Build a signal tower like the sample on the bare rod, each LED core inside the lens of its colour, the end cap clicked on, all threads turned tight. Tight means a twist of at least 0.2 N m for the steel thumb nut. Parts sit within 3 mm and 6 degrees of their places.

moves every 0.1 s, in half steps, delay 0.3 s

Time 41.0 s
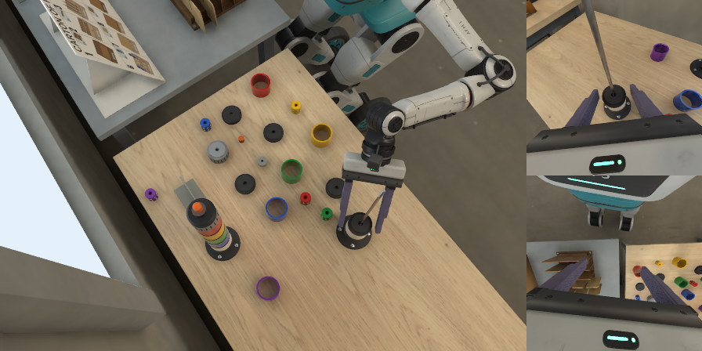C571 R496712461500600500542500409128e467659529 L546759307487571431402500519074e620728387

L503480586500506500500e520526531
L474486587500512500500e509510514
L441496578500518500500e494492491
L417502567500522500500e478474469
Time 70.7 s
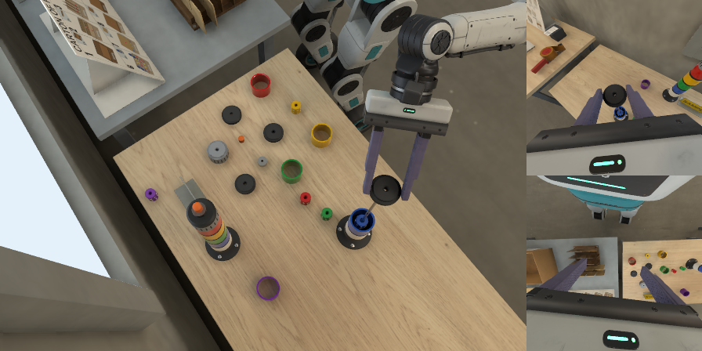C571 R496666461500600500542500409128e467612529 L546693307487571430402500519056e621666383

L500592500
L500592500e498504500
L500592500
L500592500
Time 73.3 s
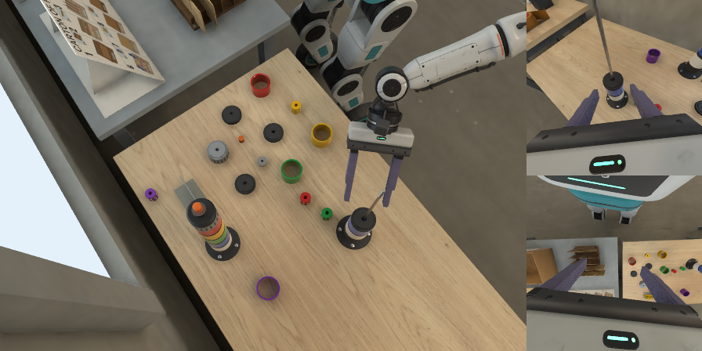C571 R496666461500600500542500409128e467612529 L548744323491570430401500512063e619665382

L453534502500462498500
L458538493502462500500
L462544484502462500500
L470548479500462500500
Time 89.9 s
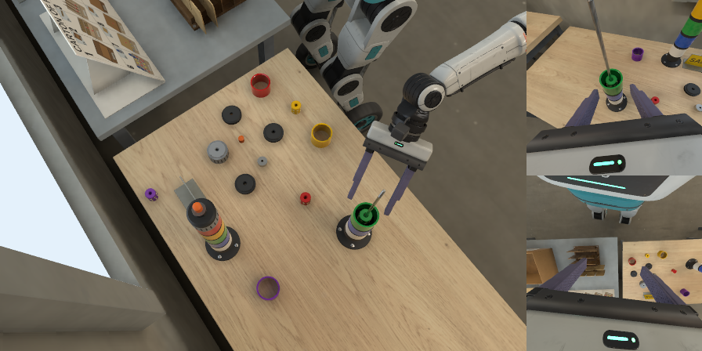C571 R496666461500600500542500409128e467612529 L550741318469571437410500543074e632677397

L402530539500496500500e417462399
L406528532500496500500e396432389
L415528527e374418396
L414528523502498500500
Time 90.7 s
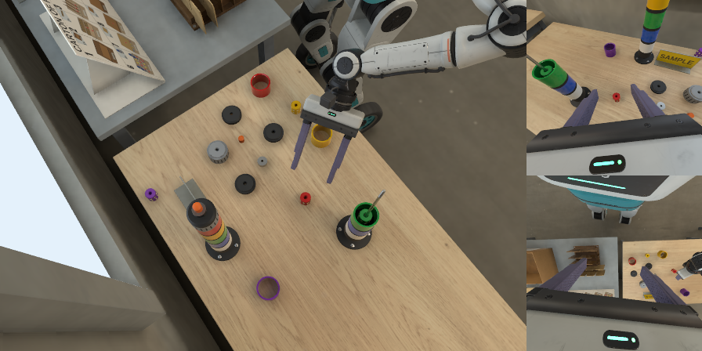C571 R496666461500600500542500409128e467612529 L516750337472570435408501539078e602664372

L397536522502498500500e391540506
L407544515500498500500e399538514
L418550510500498502500e408532520
L442546502
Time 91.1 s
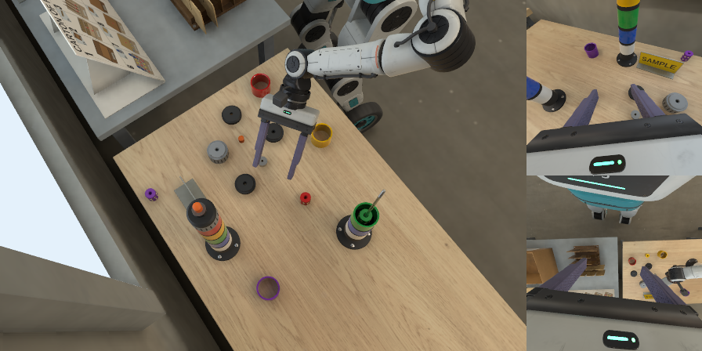C571 R496666461500600500542500409128e467612529 L493758342474571434407500537078e570664366

L470538496500500500500
L489524494
hold
hold
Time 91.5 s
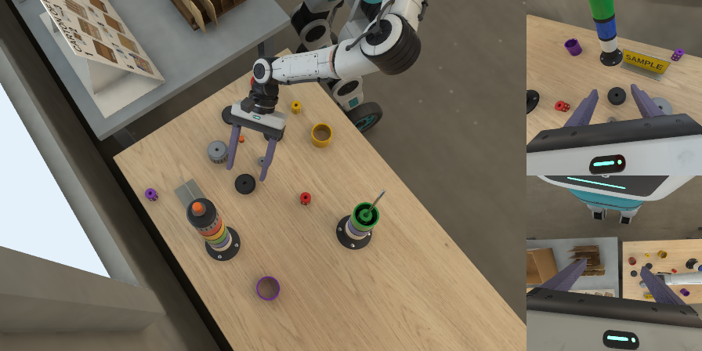C571 R496666461500600500542500409128e467612529 L477769344476571434406500535078e549673371

hold
L500502498
L499512494
L497524487
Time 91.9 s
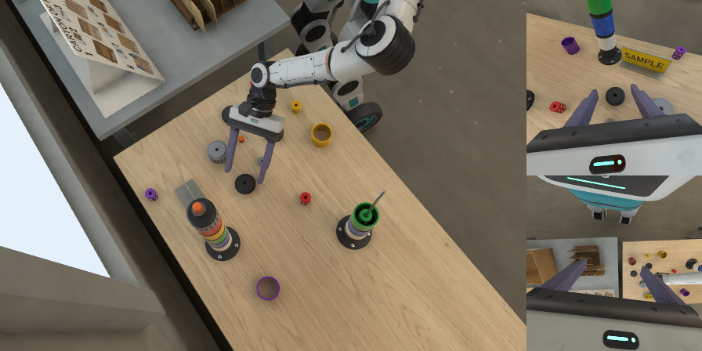C571 R496666461500600500542500409128e467612529 L477770343475571434406500535078e548673371

L495536485
L497542487
L500534492
L498524498500500500473
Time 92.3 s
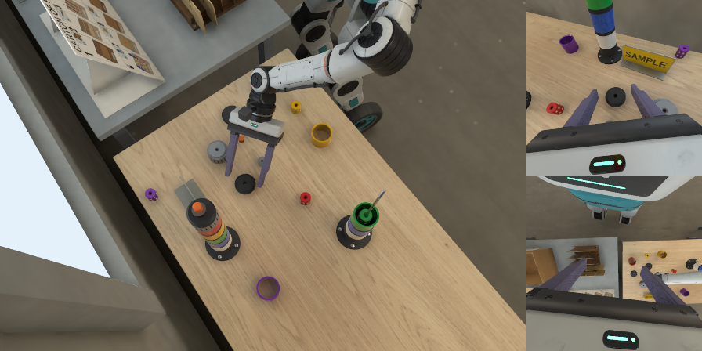C571 R496666461500600500542500409128e467612529 L476775341475571434406500535078e547676372

L498514498
L500506500
hold
hold
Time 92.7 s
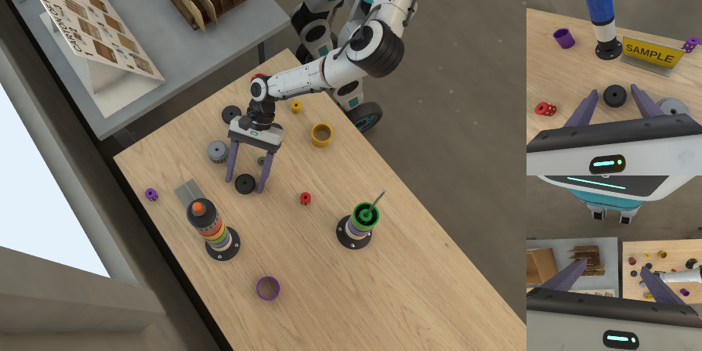C571 R496666461500600500542500409128e467612529 L476781340476571434406500535078e545679374

hold
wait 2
L500480500
L502456498e511466488
L511430494
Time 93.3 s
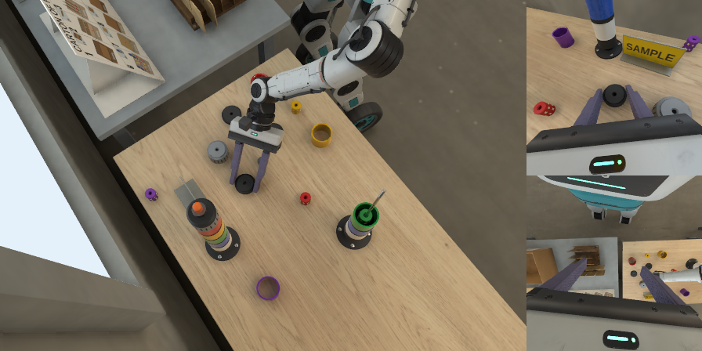C571 R496666461500600500542500409128e467612529 L476781340476571434406500535055e545680374

L522414490500496500500
L534408485
L543410480500496500500
L550412478500496500500
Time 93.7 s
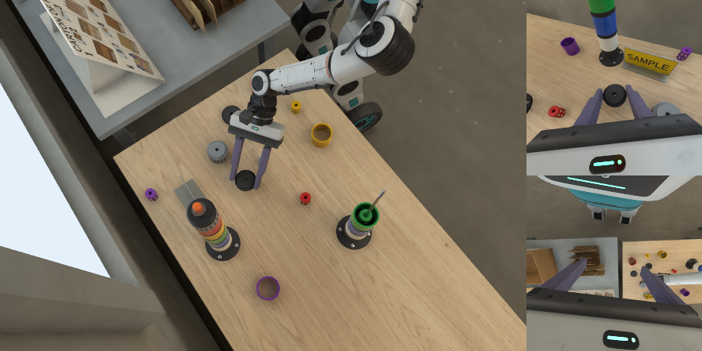C571 R496666461500600500542500409128e467612529 L479767339476571434406500534055e551671370

L552414476500494500500e576462489
L554416476e577470493
L554418476500496500500e579480502
L554416474500494500500
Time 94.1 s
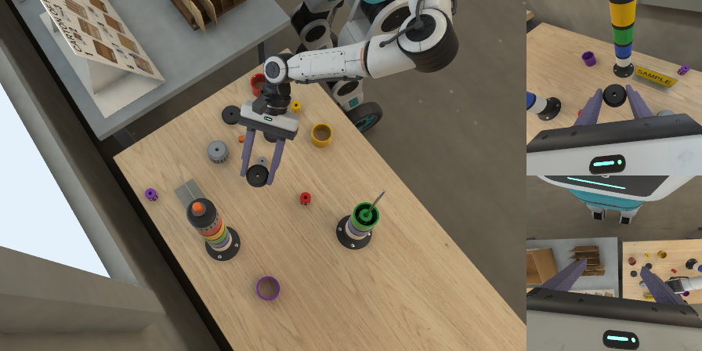C571 R496666461500600500542500409128e467612529 L488750335477571433405500532055e564664367

L554416474
L554416474498496500500
L554416474498494500500
L554416474500494498500
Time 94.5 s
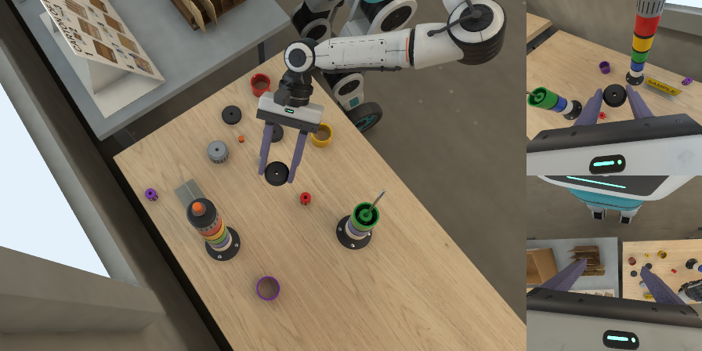C571 R496666461500600500542500409128e467612529 L499731330479571433404499529055e582659367

L556418475500494498500
L556418475498494500500
L557418473e541518519
L559420471500496500500e533520517
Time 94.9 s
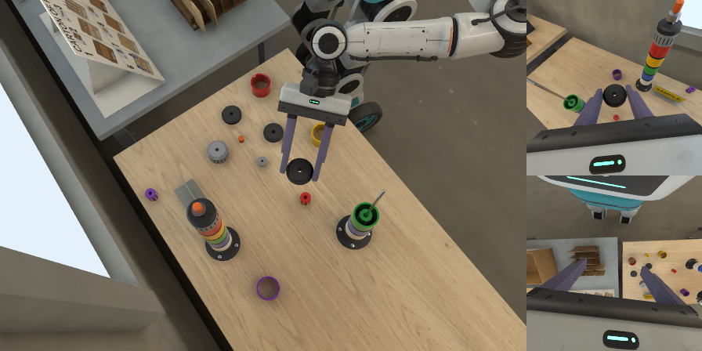C571 R496666461500600500542500409128e467612529 L513710323482571432403500525055e600660371

L561424470500494500500e527520516
L568432465e525520515
L573446462500496500500
L575470462500496500500
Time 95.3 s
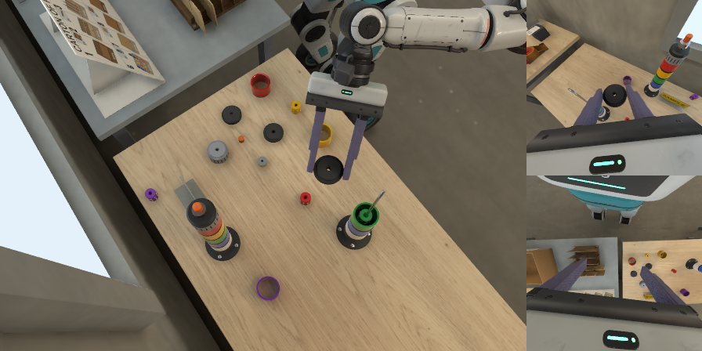C571 R496666461500600500542500409128e467613529 L524695318484571431403500523055e607663375

L570492466498496500500
L555504473
L534506483
L516504493
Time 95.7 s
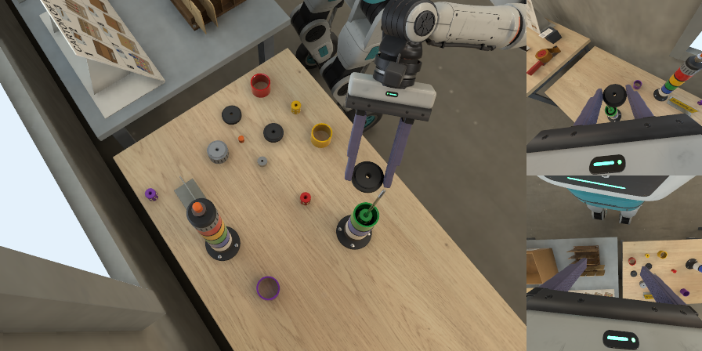C571 R496666461500600500542500409128e467612529 L542686309486571431402499520055e615669380

L504502499500498498500
hold
hold
L500512500
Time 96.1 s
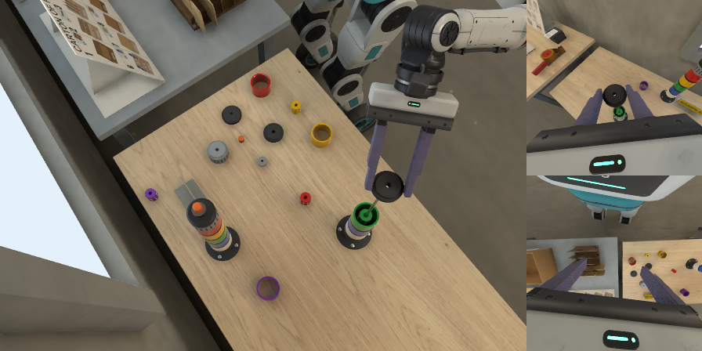C571 R496666461500600500542500409128e467612529 L547686307486571431402500519055e618671382

L500522500
L500524500
L498526500e503512505
L498540500
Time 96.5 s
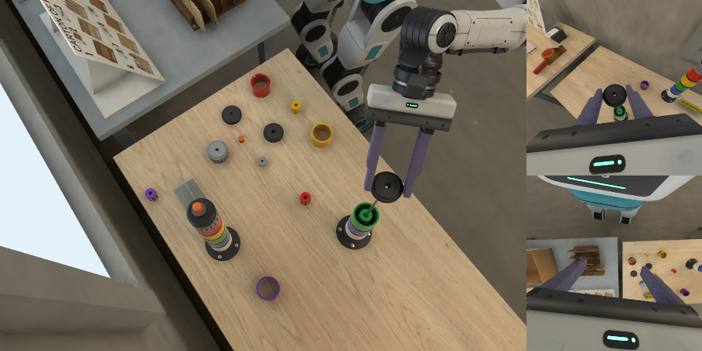C571 R496666461500600500542500409128e467612529 L546688307487571431402500519055e618671382

L500558500
L502574500
L500586500
L500590500e514510513
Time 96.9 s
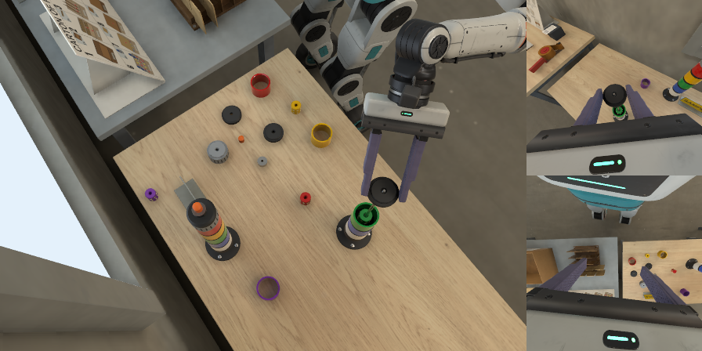C571 R496666461500600500542500409128e467612529 L546698307487571431402500519055e620673384

L500590502e510512510
L500588502e505504505
L500584500e504502503
L500570500e498496498
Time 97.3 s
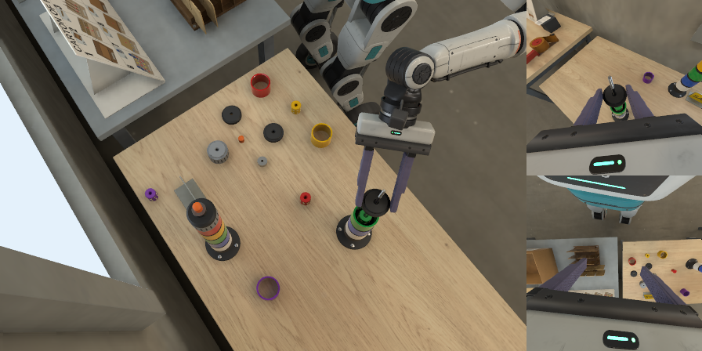C571 R496666461500600500542500409128e467613529 L546717307487571430402500519055e623674386

L500552500e497492495
L500534500e495486493
L500520500500500500519e499488496
L500510502e500492498
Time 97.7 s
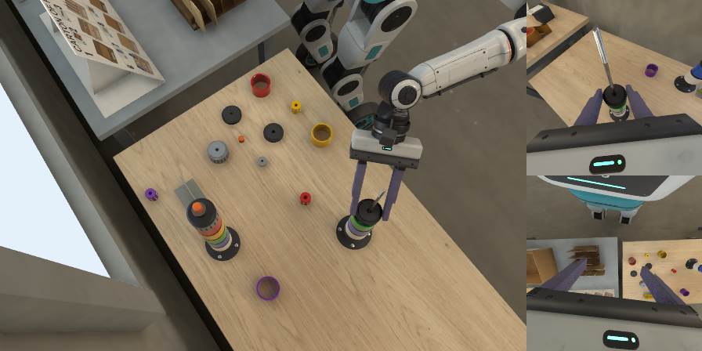C571 R496666461500600500542500409128e467612529 L546732307487571431402500519055e623674386

hold
hold
L500500498500500500500
hold
